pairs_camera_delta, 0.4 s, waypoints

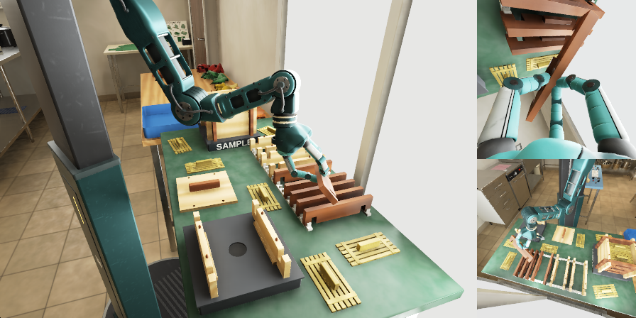R 212 35 732, 67 73 13, 73 -61 -30, 8, tips 0 -21 152, 7 4 148, -7 4 148. Base. Camera 562, -2 -86 -50

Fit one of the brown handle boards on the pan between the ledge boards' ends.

position x=-81 y=+16 z=-83 rotation rx=-17.9 ry=-40.1 rz=+3.1 grip=-8 thumb thumb_x=+0 thumb_y=+28 thumb_z=-15 index index_x=-14 index_y=-8 index_z=-10 middle middle_x=+14 middle_y=-9 middle_z=-10 | base forward=+0 left=+0 turn_left=+0.0
